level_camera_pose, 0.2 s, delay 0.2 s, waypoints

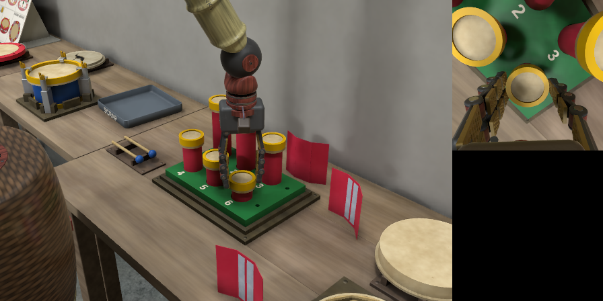R 21 634 999, 0 100 0, 100 0 8, 60. Base. Camera 732, -1 50 87, 100 2 0
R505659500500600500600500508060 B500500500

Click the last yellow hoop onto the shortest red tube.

R505658500500600500600500508051
